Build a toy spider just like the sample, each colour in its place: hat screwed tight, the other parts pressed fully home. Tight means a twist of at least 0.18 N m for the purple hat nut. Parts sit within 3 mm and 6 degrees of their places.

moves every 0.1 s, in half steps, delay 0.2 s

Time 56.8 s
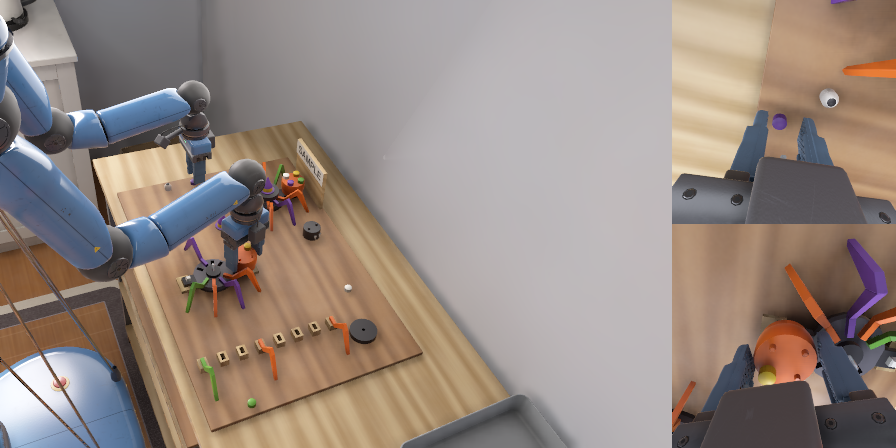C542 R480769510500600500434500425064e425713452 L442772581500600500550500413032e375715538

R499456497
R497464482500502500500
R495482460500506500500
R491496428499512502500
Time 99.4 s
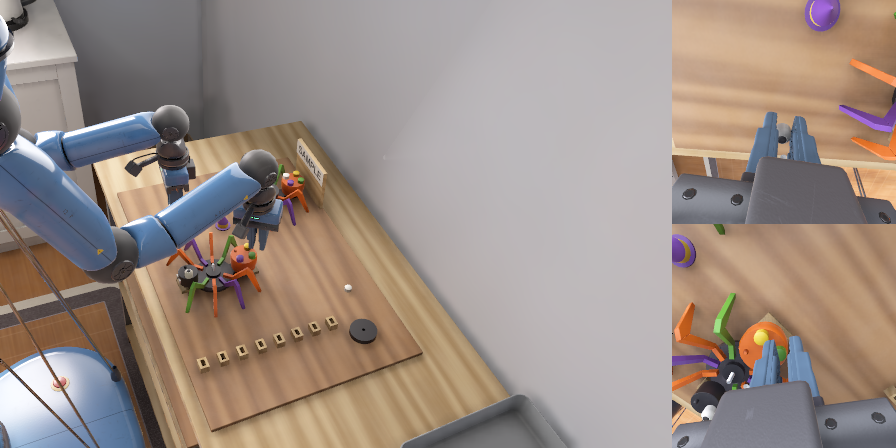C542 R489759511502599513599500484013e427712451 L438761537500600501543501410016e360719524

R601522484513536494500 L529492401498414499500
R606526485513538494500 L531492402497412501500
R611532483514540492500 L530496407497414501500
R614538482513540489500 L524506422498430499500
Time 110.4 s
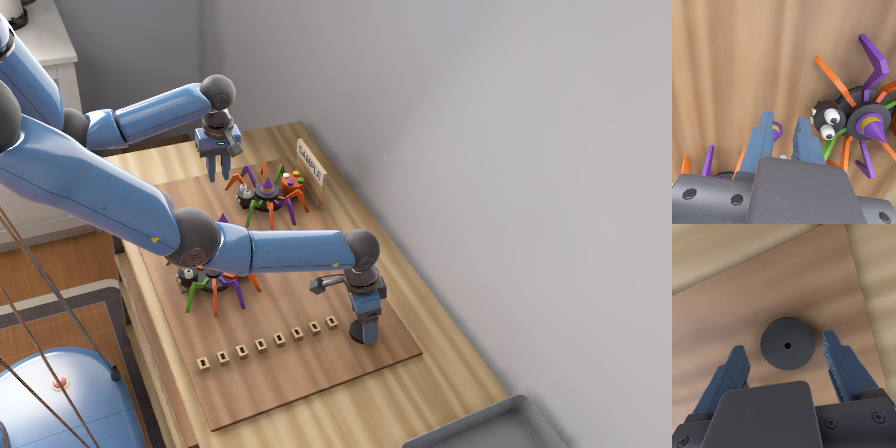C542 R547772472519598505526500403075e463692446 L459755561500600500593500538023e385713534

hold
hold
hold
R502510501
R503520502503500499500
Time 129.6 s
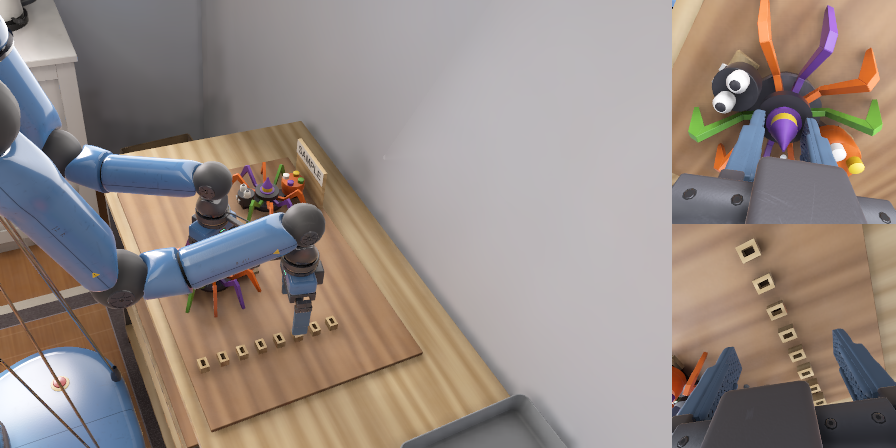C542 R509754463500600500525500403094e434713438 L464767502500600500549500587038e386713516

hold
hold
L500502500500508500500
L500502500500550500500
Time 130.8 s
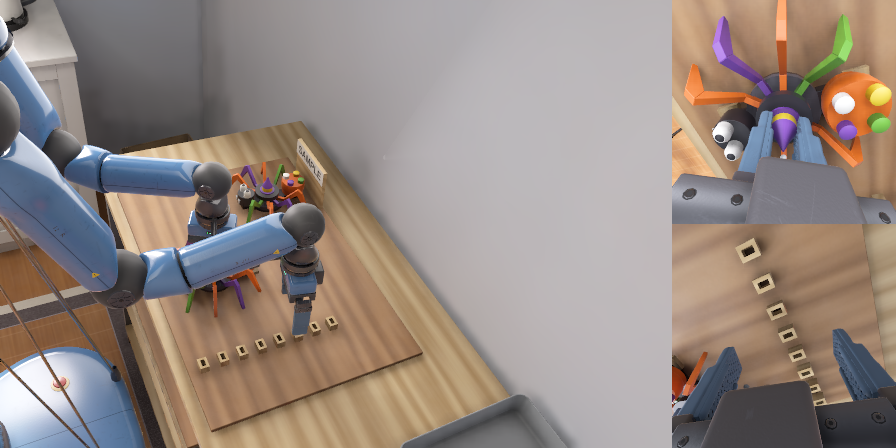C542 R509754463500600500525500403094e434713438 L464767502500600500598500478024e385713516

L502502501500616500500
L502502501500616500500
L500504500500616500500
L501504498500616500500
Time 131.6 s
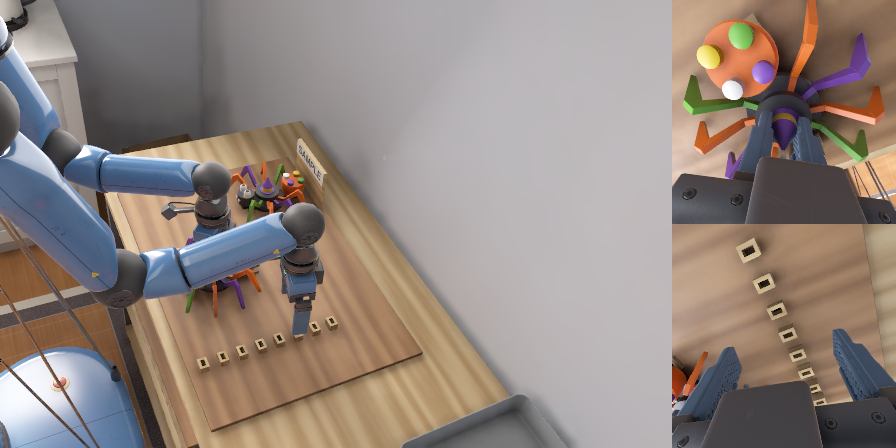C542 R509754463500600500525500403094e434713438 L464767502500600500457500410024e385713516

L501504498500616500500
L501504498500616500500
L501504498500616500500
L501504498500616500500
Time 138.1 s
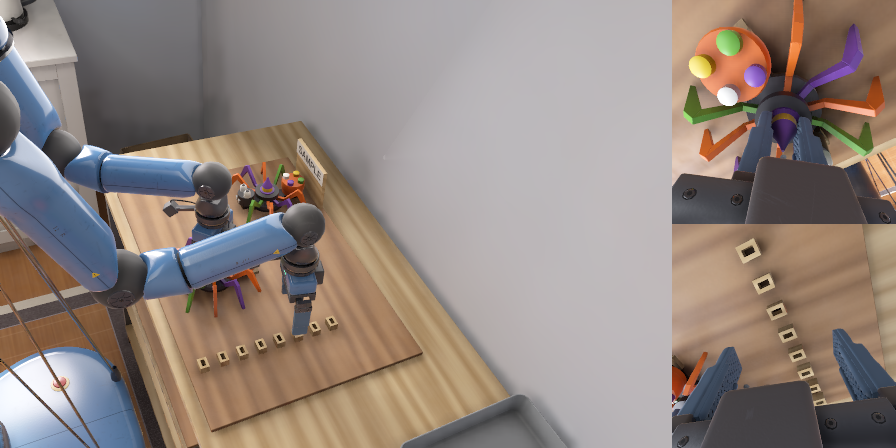C542 R509754463500600500525500403094e434713438 L464767502500600500457500410025e385713516

L500502500500616500500
L500502500500616500500
L500502500500614500500
L500502500500616500500
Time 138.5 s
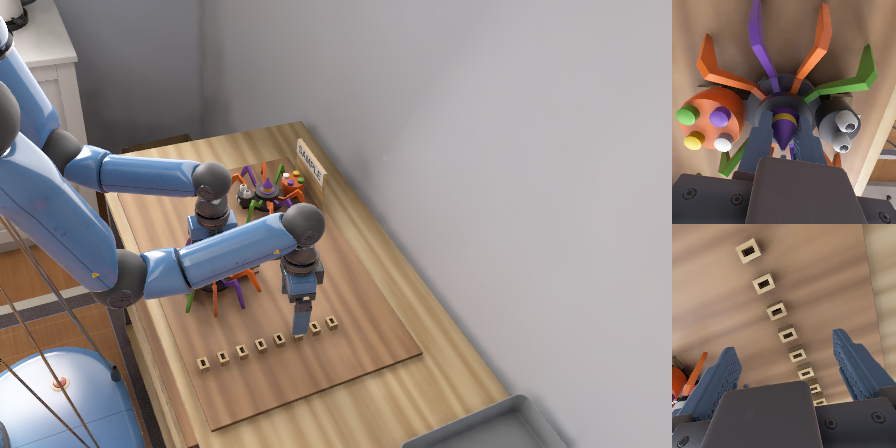C542 R509754463500600500525500403094e434713438 L464767502500600500401500488025e385713516

L500502500500616500500
L500502500500616500500
L500502500500616500500
L500502500500616500500
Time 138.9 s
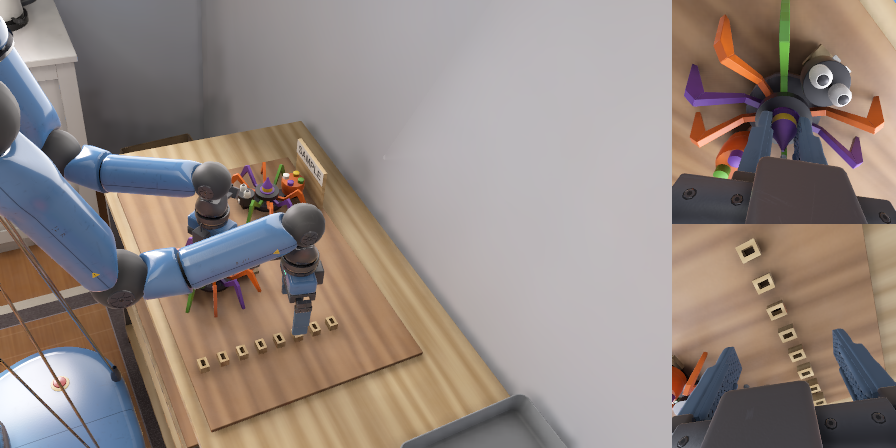C542 R509754463500600500525500403094e434713438 L464767502500600500429500570025e385713516

L500502500500608500515
L500502500500566500513
L500502500500522500500
hold
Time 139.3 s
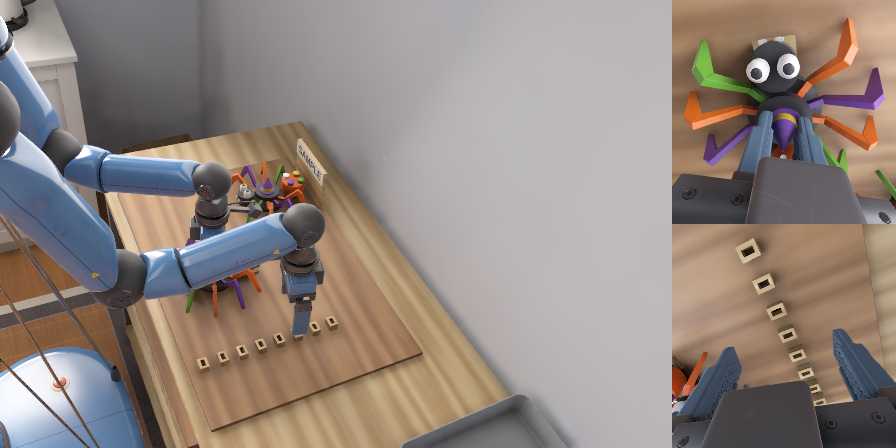C542 R509754463500600500525500403094e434713438 L464767502500600500491500600026e385713516

hold
hold
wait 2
L500502500500450500500
L500502500500400500500
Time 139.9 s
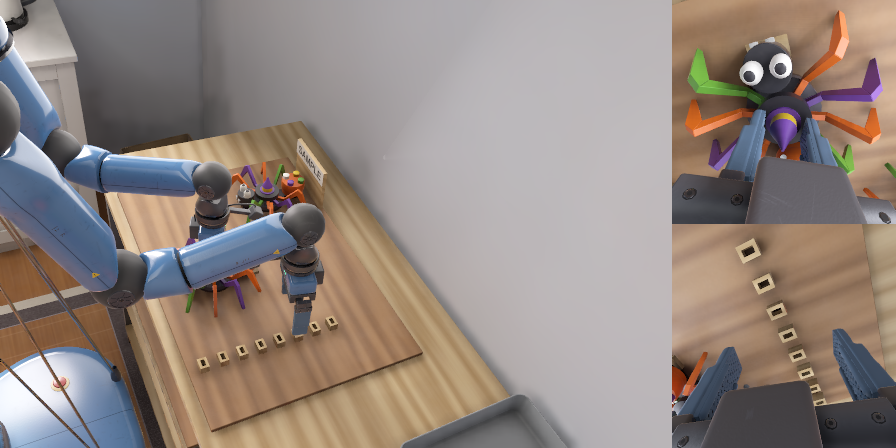C542 R509754463500600500525500403094e434713438 L464767502500600500495500600038e385713516

L500502500500386500500
L498502499500384500500
L498502499500384500500
L500502500500386500500
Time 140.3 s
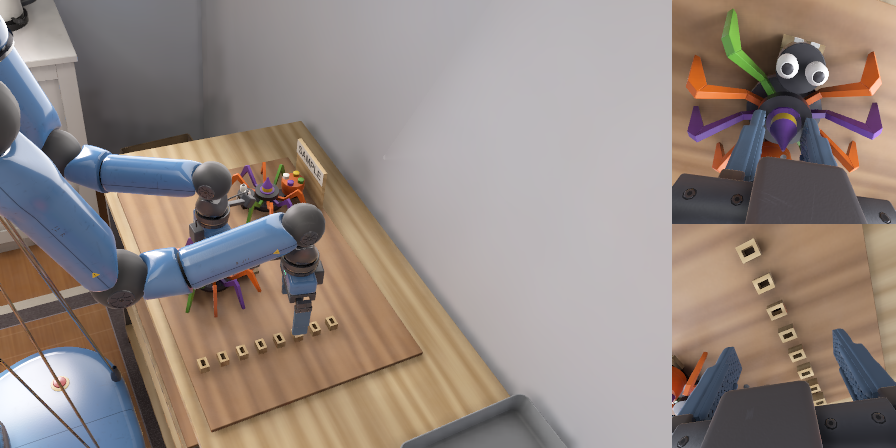C542 R509754463500600500525500403094e434713438 L464767502500600500439500579038e385713516

L500502500500386500500
L500502500499384502500
L500502500499384502500
L500502500500384500500
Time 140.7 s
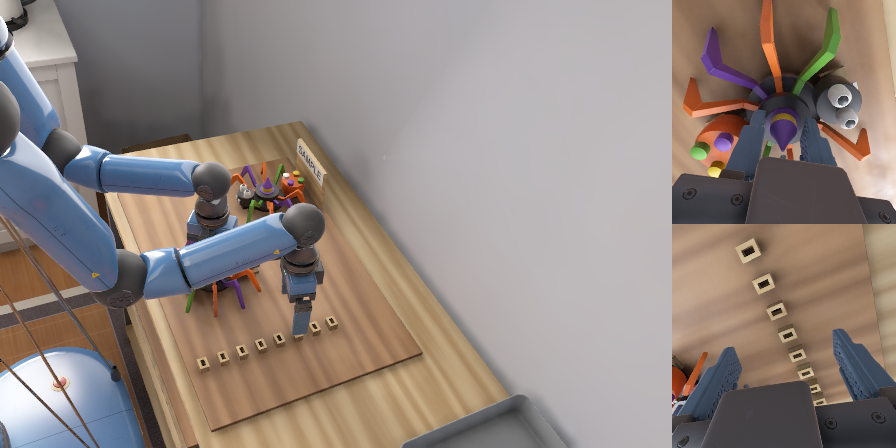C542 R509754463500600500525500403094e434713438 L464767502500600500400500491038e385713516

L500502500500384500500
L500502500500384500500
L500502500500384500500
L500502500500386500500
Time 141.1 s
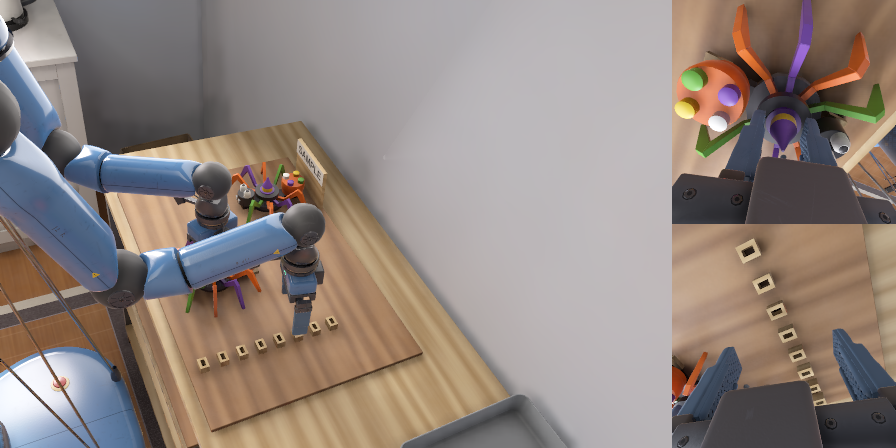C542 R509754463500600500525500403094e434713438 L464767502500600500445500417038e385713516

L500502500500384500500
L500502500500384500500
L500502500500384500500
L500502500500384500500
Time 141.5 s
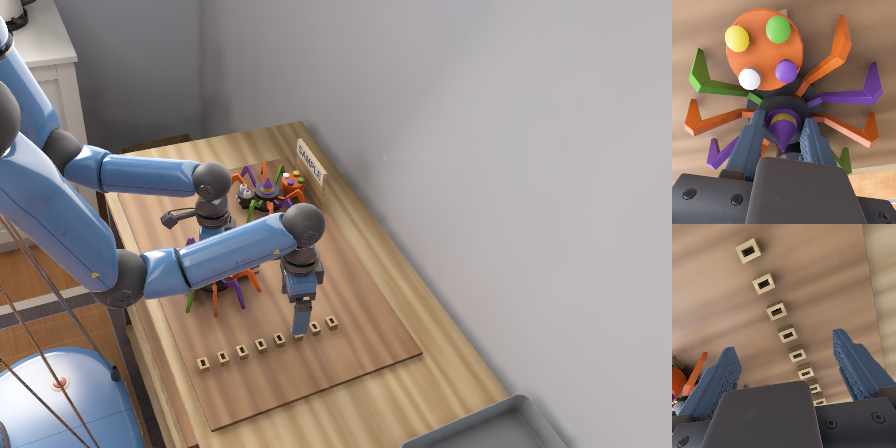C542 R509754463500600500525500403094e434713438 L464767502500600500520500402038e385713516

L500502500500386500500
L498502499500384500500
L498502499500384500500
L500502500500384500500
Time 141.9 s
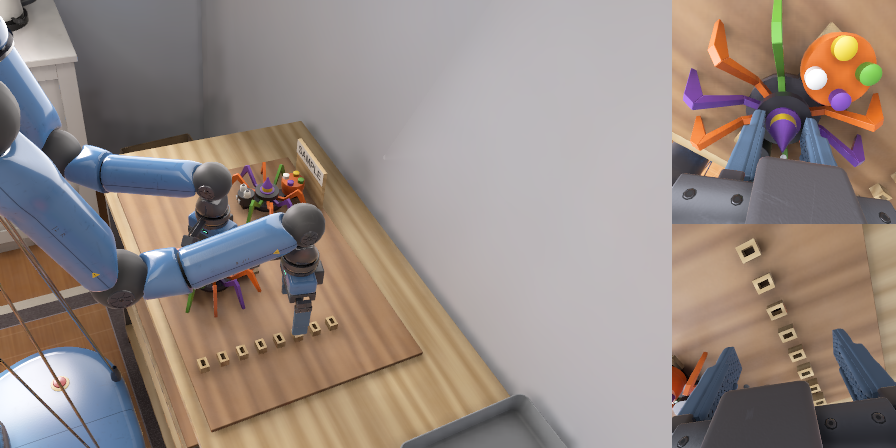C542 R509754463500600500525500403094e434713438 L464767502500600500593500464038e385713516

L500502500500384500500
L500502500500384500500
L500502500501386498500
L500502500501394498476
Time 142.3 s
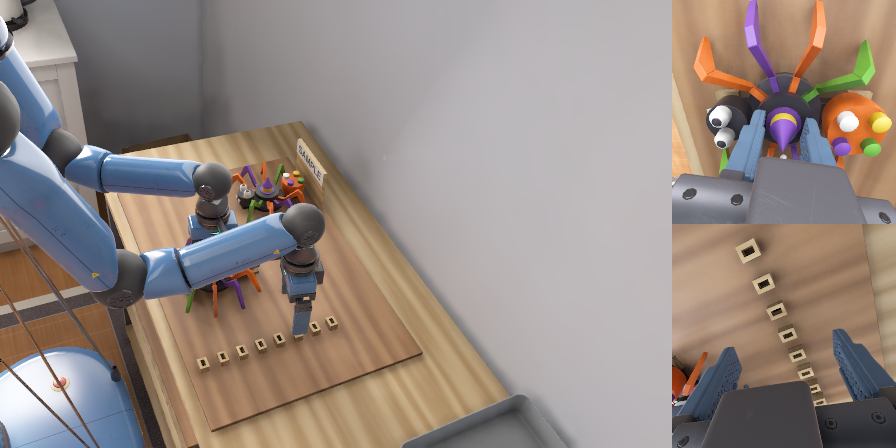C542 R509754463500600500525500403094e434713438 L464767502500600500586500551038e385713516

L500502500500434500500
L500502500500478500500
L500502500500496500500
hold
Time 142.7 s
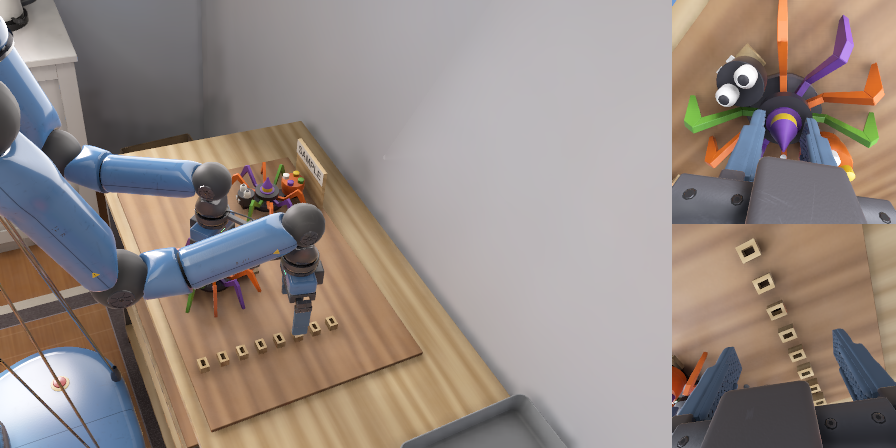C542 R509754463500600500525500403094e434713438 L464767502500600500541500591038e385713516

hold
L500502500500508500500
L500502500500550500500
L500502500500594500500
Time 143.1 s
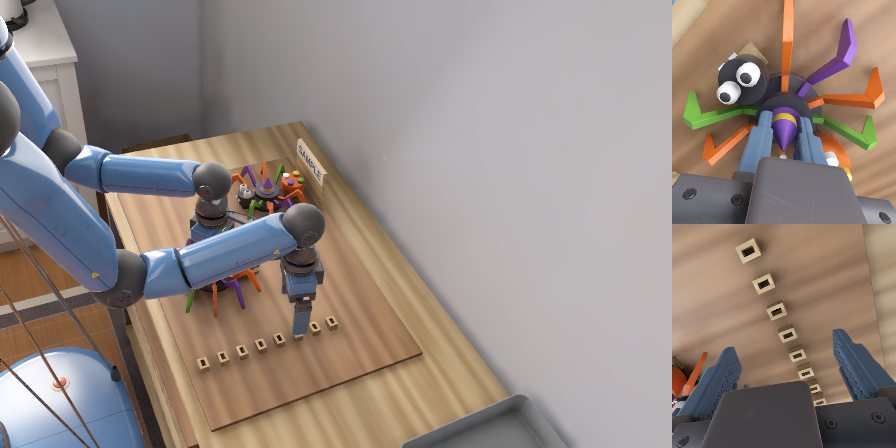C542 R509754463500600500525500403094e434713438 L464767502500600500540500592025e385713516

L500502500500612500500
L500502500500616500500
L500502500500616500500
L500502500500616500500
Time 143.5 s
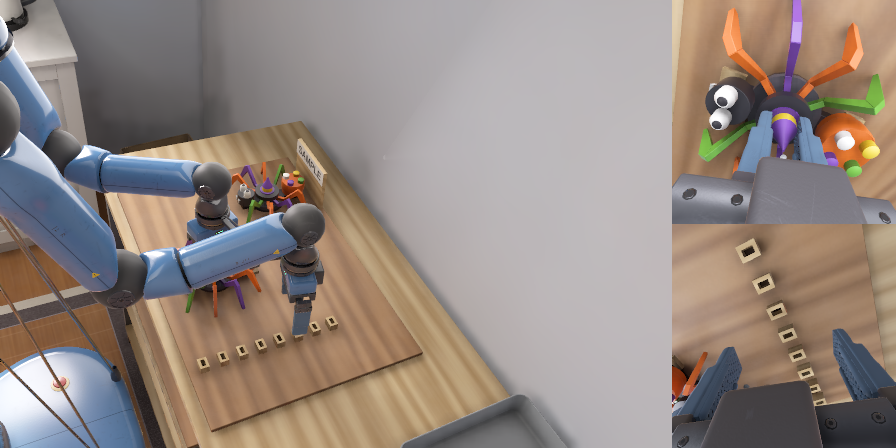C542 R509754463500600500525500403094e434713438 L464767502500600500585500553025e385713516

L500502500500616500500
L500502500500616500500
L500504500500616500500
L500504500500614500500
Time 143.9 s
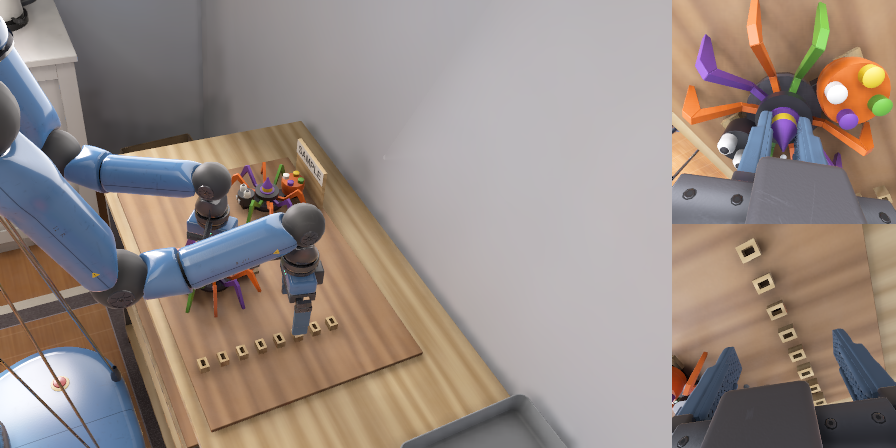C542 R509754463500600500525500403094e434713438 L464767502500600500594500467025e385713516

L500504500500616500500
L500504500500616500500
L500504500500616500500
L500504500500616500500
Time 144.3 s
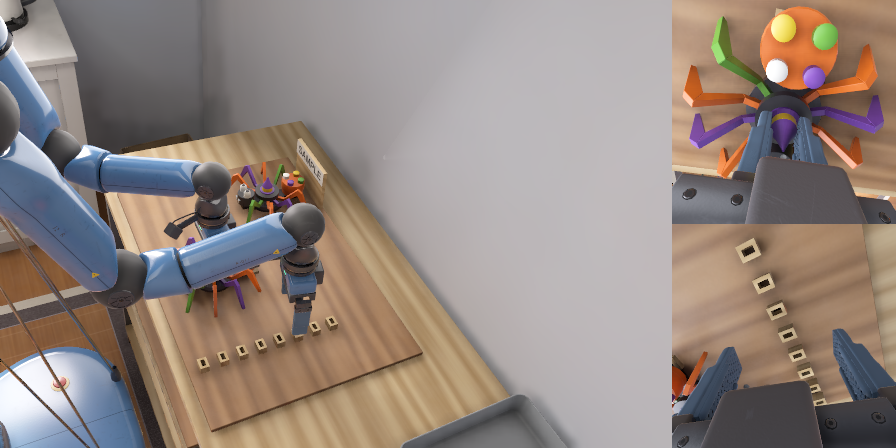C542 R509754463500600500525500403094e434713438 L464767502500600500533500406025e385713516

L500504500500616500500
L500504500500616500500
L501504498500616500500
L501504498500614500500
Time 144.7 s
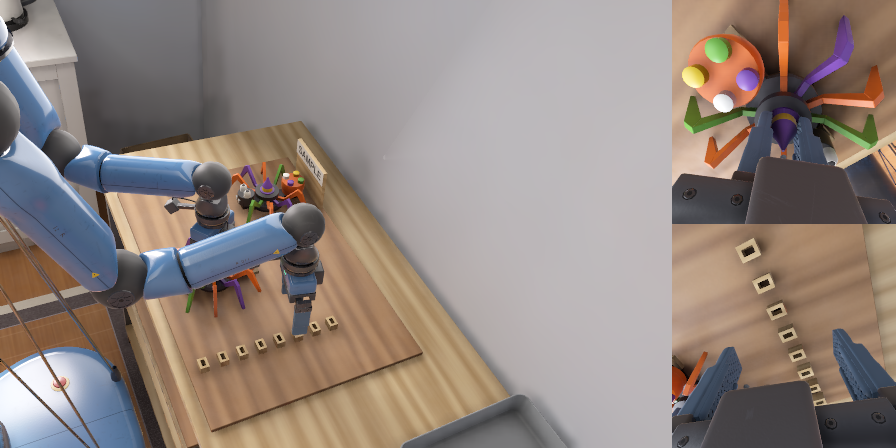C542 R509754463500600500525500403094e434713438 L464767502500600500438500422025e385713516

L500504500500616500500
L500504500500616500500
L500504500500616500500
L500504500500616500500
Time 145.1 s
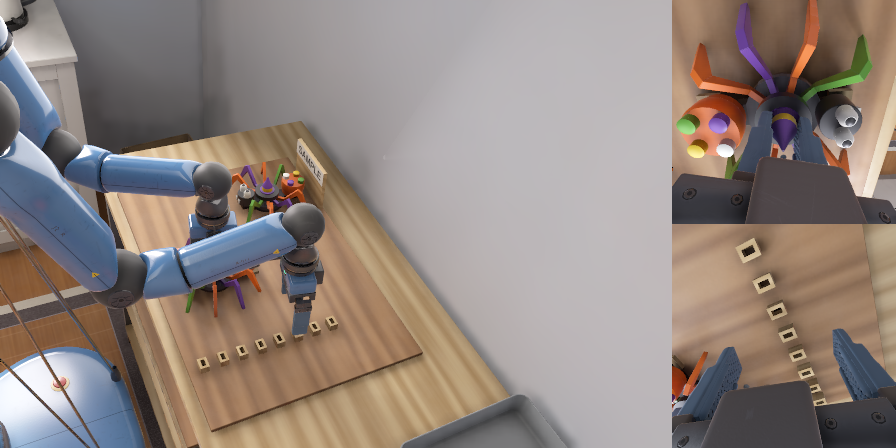C542 R509754463500600500525500403094e434713438 L464767502500600500400500499025e385713516

L500504500500616500500
L500504500500616500500
L500504500500616500500
L500504500500608500515
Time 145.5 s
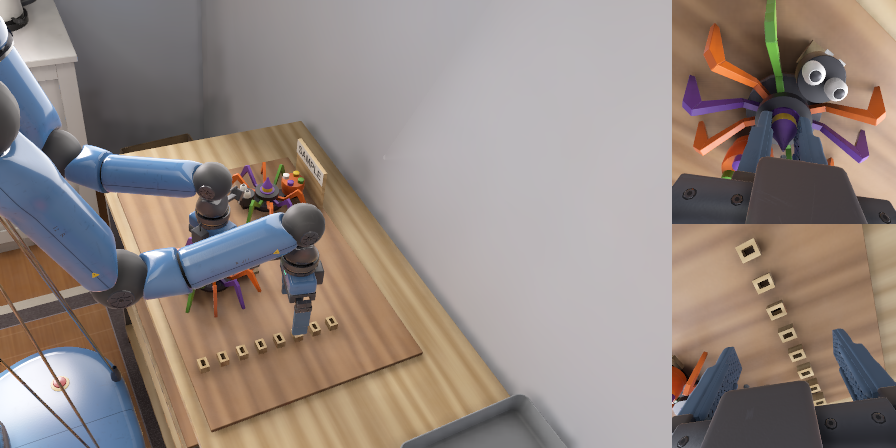C542 R509754463500600500525500403094e434713438 L464767502500600500429500570025e385713516

L500504500500566500513
L500504500500522500500
hold
hold
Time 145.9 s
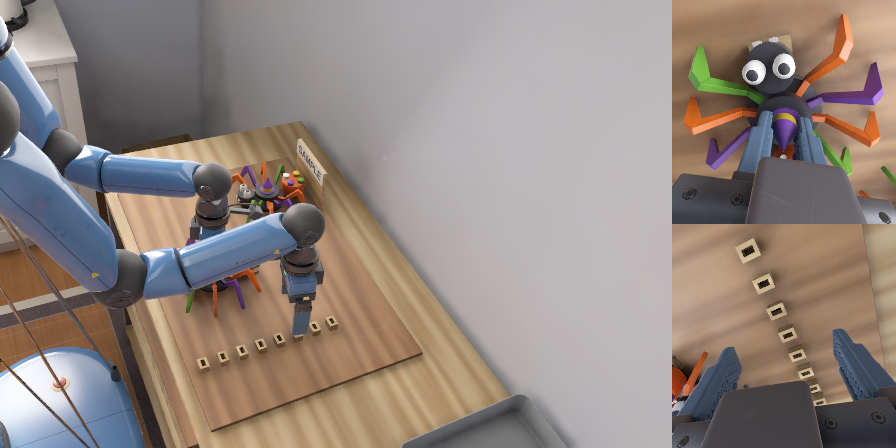C542 R509754463500600500525500403094e434713438 L464767502500600500495500600025e385713516

hold
hold
hold
hold
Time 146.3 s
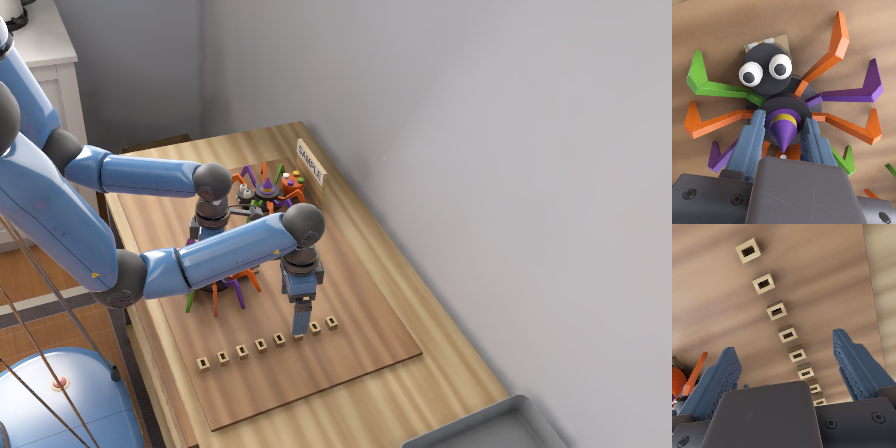C542 R509755463500600500525500403094e434713438 L464767502500600500495500600038e385713516

hold
L500502500500452500500
L500502500500402500500
L500502500500388500500
L500500500500388500500
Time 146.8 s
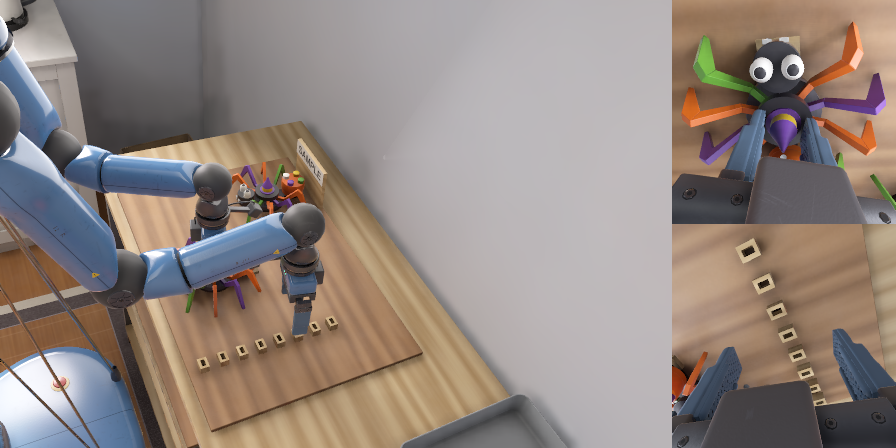C542 R509754463500600500525500403094e434713438 L464767502500600500469500595038e385713516

L500502500500386500500
L498502499500386500500
L498502499500388500500
L501502498500388500500
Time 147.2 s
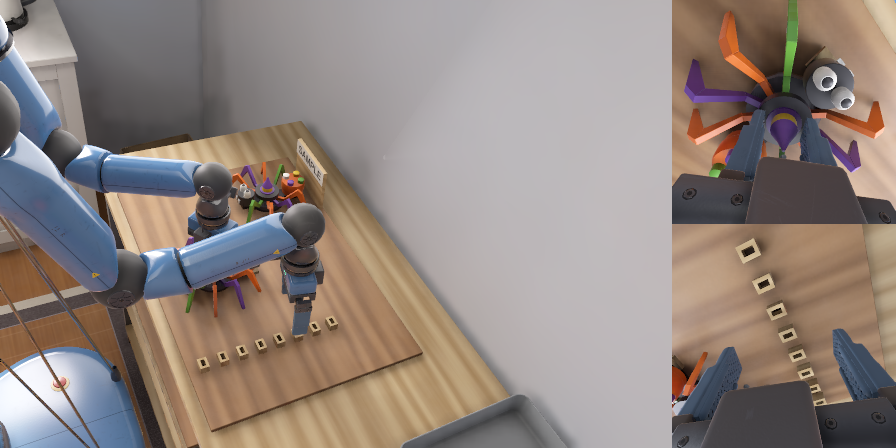C542 R509754463500600500525500403094e434713438 L464767502500600500404500527038e385713516

L500502500500386500500
L500502500500386500500
L500502500500388500500
L500502500500388500500
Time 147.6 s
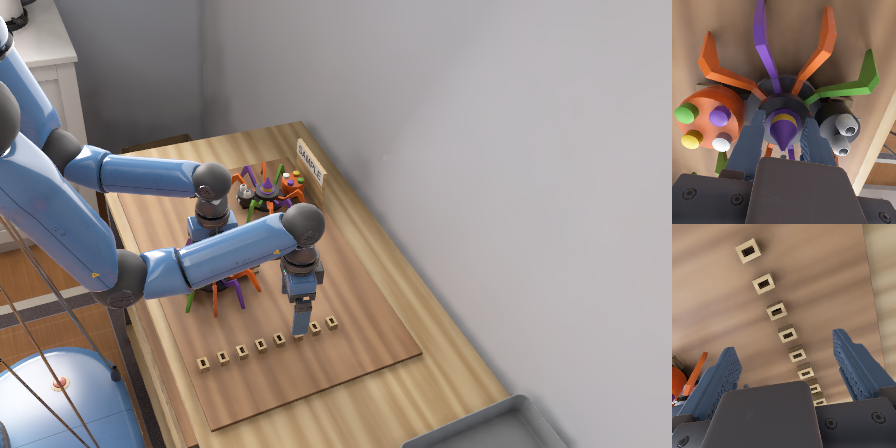C542 R509754463500600500525500403094e434713438 L464767502500600500412500453038e385713516

L500502500500386500500
L500502500500388500500
L500502500500388500500
L500502500500386500500
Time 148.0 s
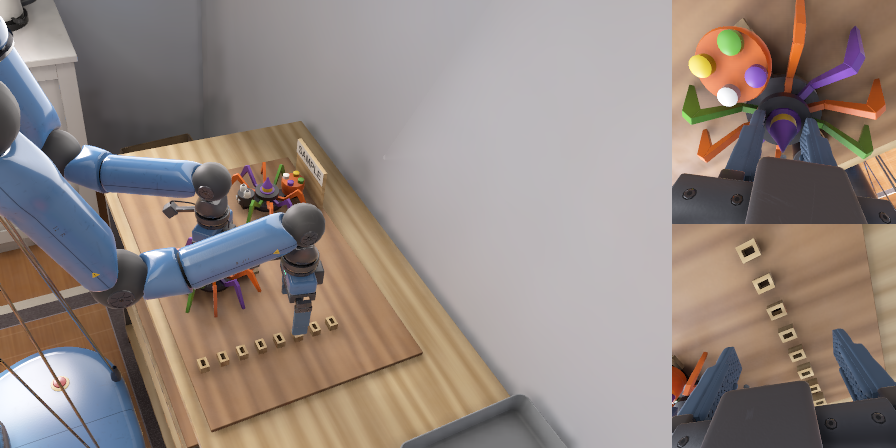C542 R509754463500600500525500403094e434713438 L464767502500600500480500402038e385713516

L500502500500386500500
L500502500500388500500
L500502500500388500500
L500502500498388499500
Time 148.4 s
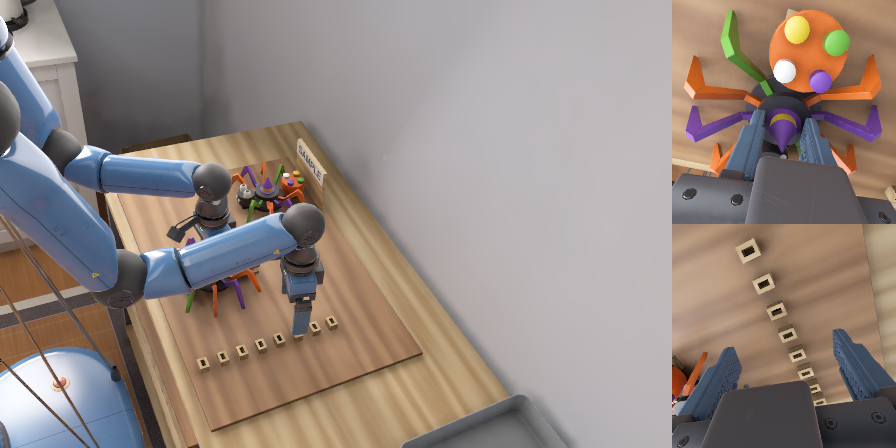C542 R509754463500600500525500403094e434713438 L464767502500600500562500422038e385713516

L500502500498388499500
L498502499500394500476
L498502499500434500500
L500502500500478500500
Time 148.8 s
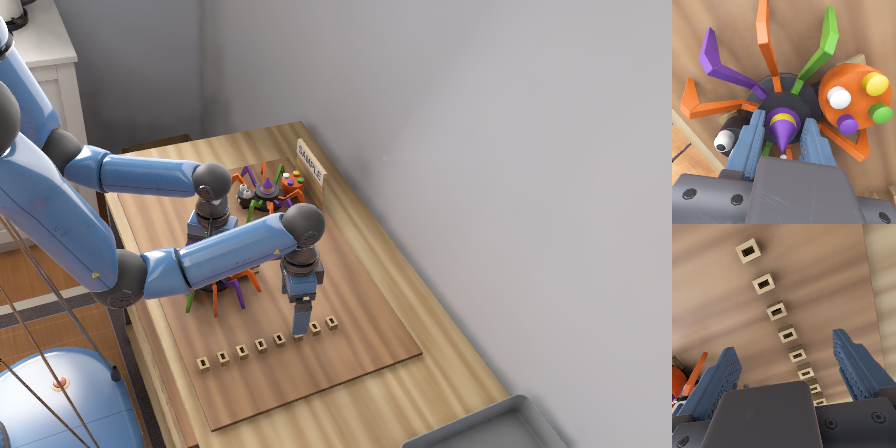C542 R509754463500600500525500403094e434713438 L464767502500600500600500506038e385713516

hold
hold
hold
L500502500500508500500
